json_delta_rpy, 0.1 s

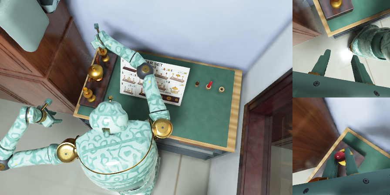R 758 -4 250, 52 20 -83, 36 -93 1, 17. L 328 298 269, 15 -26 -95, -88 -48 0, 47. Base. Camera -107 -131 1444, 34 -6 -94, -23 -97 -2

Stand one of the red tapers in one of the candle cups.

{"right": {"position": {"x": -0.4, "y": -0.4, "z": 8.8}, "rotation": {"roll": -0.1, "pitch": -0.3, "yaw": 0.2}, "grip": 0.09}, "left": {"position": {"x": 0.4, "y": 0.1, "z": -0.5}}}
